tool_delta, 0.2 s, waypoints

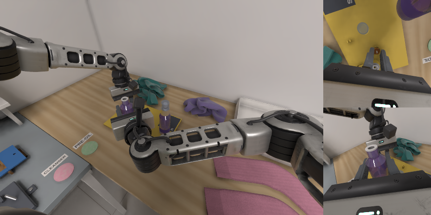R -121 288 322, -42 15 89, 91 0 43, 43. L -139 388 411, 14 97 -22, -86 0 -52, 17. Base. Head 15 42. Camera 1290, 0 67 74, 100 0 0

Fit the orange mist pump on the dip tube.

R500500500500500500490 L498501510500500500494 B500500500 E500499
